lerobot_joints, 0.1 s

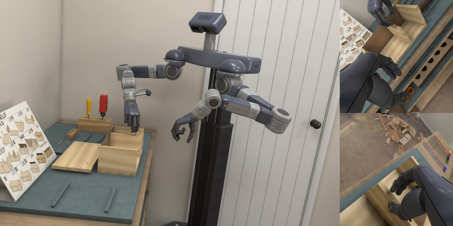R joints 48 80 -97 107 87 -50 -15, 424 -61 176, 1 1 -100, 33 94 1, 19, tips 14 30 124, 23 62 124, 7 65 125, -10 40 66, -21 39 59. L joints 90 71 -89 125 91 -69 -28, 337 211 204, 0 1 -100, -50 87 1, 34, tips 15 -22 125, 24 -71 125, 6 -71 126, -10 -40 66, -22 -39 60. Torso joints 685. Base. Camera 1301 1229 678, -63 -74 -25, -77 62 10
{"right_j1.pos": 48.1, "right_j2.pos": 80.1, "right_j3.pos": -96.6, "right_j4.pos": 106.7, "right_j5.pos": 87.4, "right_j6.pos": -49.9, "right_j7.pos": -14.8, "right_grip.pos": 19, "right_thumb_x.pos": 14.5, "right_thumb_y.pos": 29.7, "right_thumb_z.pos": 123.8, "right_index_x.pos": 23.4, "right_index_y.pos": 62.3, "right_index_z.pos": 124.2, "right_middle_x.pos": 6.6, "right_middle_y.pos": 64.6, "right_middle_z.pos": 125.0, "right_ring_x.pos": -9.7, "right_ring_y.pos": 40.2, "right_ring_z.pos": 65.7, "right_little_x.pos": -21.1, "right_little_y.pos": 39.2, "right_little_z.pos": 59.1, "left_j1.pos": 90.1, "left_j2.pos": 70.6, "left_j3.pos": -89.0, "left_j4.pos": 125.5, "left_j5.pos": 91.0, "left_j6.pos": -69.0, "left_j7.pos": -28.2, "left_grip.pos": 36, "left_thumb_x.pos": 15.2, "left_thumb_y.pos": -22.3, "left_thumb_z.pos": 124.7, "left_index_x.pos": 24.0, "left_index_y.pos": -71.4, "left_index_z.pos": 125.1, "left_middle_x.pos": 6.5, "left_middle_y.pos": -71.5, "left_middle_z.pos": 125.8, "left_ring_x.pos": -10.1, "left_ring_y.pos": -40.4, "left_ring_z.pos": 66.0, "left_little_x.pos": -21.6, "left_little_y.pos": -38.6, "left_little_z.pos": 59.5, "t1.pos": 685.2, "forward.pos": 0.0, "left.pos": 0.0, "turn_left.pos": 0.0}

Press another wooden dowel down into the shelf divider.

{"right_j1.pos": 48.0, "right_j2.pos": 78.6, "right_j3.pos": -98.2, "right_j4.pos": 105.8, "right_j5.pos": 85.8, "right_j6.pos": -49.2, "right_j7.pos": -15.4, "right_grip.pos": 20, "right_thumb_x.pos": 14.4, "right_thumb_y.pos": 29.4, "right_thumb_z.pos": 123.8, "right_index_x.pos": 23.5, "right_index_y.pos": 64.8, "right_index_z.pos": 125.0, "right_middle_x.pos": 6.6, "right_middle_y.pos": 64.5, "right_middle_z.pos": 125.0, "right_ring_x.pos": -9.8, "right_ring_y.pos": 40.2, "right_ring_z.pos": 65.8, "right_little_x.pos": -21.2, "right_little_y.pos": 39.2, "right_little_z.pos": 59.3, "left_j1.pos": 89.8, "left_j2.pos": 70.6, "left_j3.pos": -89.0, "left_j4.pos": 125.3, "left_j5.pos": 91.0, "left_j6.pos": -69.0, "left_j7.pos": -28.1, "left_grip.pos": 36, "left_thumb_x.pos": 15.3, "left_thumb_y.pos": -22.4, "left_thumb_z.pos": 124.7, "left_index_x.pos": 24.0, "left_index_y.pos": -71.2, "left_index_z.pos": 125.1, "left_middle_x.pos": 6.5, "left_middle_y.pos": -71.7, "left_middle_z.pos": 125.9, "left_ring_x.pos": -10.1, "left_ring_y.pos": -40.7, "left_ring_z.pos": 65.8, "left_little_x.pos": -21.1, "left_little_y.pos": -38.7, "left_little_z.pos": 59.3, "t1.pos": 684.7, "forward.pos": 0.0, "left.pos": 0.0, "turn_left.pos": 0.0}
